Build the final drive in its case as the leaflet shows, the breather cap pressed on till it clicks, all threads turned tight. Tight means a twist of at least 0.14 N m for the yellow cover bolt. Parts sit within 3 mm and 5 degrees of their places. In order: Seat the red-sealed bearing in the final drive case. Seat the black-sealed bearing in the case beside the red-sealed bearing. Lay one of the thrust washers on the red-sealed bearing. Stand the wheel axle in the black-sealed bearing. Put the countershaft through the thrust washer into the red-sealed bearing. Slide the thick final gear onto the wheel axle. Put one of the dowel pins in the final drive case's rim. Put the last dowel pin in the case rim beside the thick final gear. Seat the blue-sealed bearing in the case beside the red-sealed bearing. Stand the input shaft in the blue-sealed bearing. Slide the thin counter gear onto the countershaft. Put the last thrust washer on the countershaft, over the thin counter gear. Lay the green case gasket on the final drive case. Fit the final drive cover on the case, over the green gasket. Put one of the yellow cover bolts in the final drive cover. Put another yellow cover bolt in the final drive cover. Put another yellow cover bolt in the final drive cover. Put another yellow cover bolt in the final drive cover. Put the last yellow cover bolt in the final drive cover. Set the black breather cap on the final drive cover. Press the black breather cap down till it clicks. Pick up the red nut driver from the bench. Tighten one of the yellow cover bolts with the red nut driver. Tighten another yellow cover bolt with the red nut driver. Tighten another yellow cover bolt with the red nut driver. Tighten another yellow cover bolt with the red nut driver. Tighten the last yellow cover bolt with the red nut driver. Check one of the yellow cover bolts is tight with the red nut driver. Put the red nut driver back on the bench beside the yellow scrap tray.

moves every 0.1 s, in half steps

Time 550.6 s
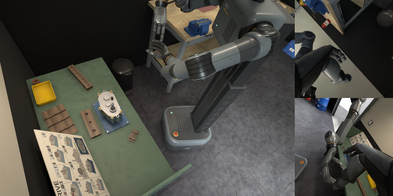C555 R538655469500600500491500400071t516487621i529604624m506544575r487540567e585651551 L528682468408500540461485409052t517487623i527419625m506419625r484419621e561614365

B460500500
B472500500
L496502500 B487500500
hold
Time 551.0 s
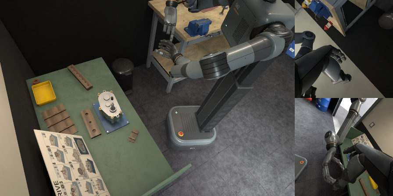C555 R549655470500600500491500400071t516487621i529604624m506544575r487540567e597651552 L539682469408500540461485409052t517487623i527419625m506419625r484419621e574614366

hold
hold
hold
hold
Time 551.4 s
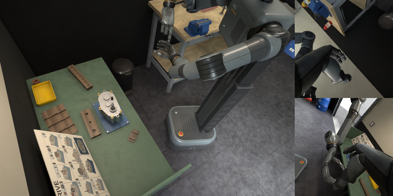C555 R546656470501600500491500400071t516487621i529604624m506544575r487540567e597651552 L537683469408500540461485409052t517487623i527419625m506419625r484419621e573614366

hold
hold
hold
hold
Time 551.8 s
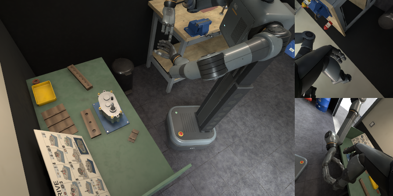C555 R547656470501600500491500400071t516487621i529604624m506544575r487540567e597651552 L537683469408500540461485409052t517487623i527419625m506419625r484419621e573614366

hold
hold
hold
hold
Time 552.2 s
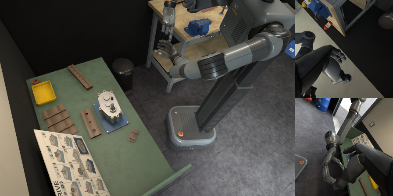C555 R547655470501600500491500400071t516487621i529604624m506544575r487540567e597651552 L538683469408500540461485409052t517487623i527419625m506419625r484419621e573614366

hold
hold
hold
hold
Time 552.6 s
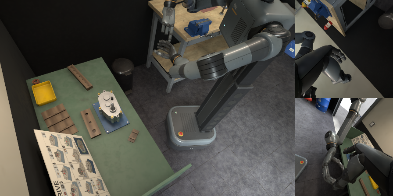C555 R547656470501600500491500400071t516487621i529604624m506544575r487540567e597651552 L537683469408500540461485409052t517487623i527419625m506419625r484419621e573614366

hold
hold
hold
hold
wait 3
